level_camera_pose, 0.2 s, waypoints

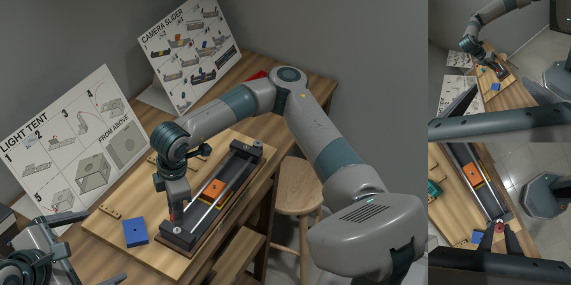R -91 1045 809, 0 100 0, 35 0 -94, 27. L -211 830 568, 41 62 67, 55 41 -72, 128. Base. Camera 1983, 0 70 72, 100 0 0
R477761452500600500535500406027 L447707392541562567555541428128 B500500500

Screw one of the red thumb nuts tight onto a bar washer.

R477768452500600500535500406000 L447708392541562567555541428128 B499500500
